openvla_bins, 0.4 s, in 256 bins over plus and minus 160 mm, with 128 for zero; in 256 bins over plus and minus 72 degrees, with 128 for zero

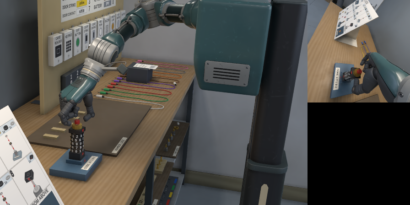R -218 63 1220, -7 95 31, -65 19 -74, 30, tips 16 16 107, 16 78 108, 6 44 74, -10 40 66, -21 39 59. Base. Camera 605, 6 -94 -32

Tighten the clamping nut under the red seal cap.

144 102 149 135 140 139 78 128 128 128 128 128 128 128 128 128 128 128 128 128 128 128 128 128 128
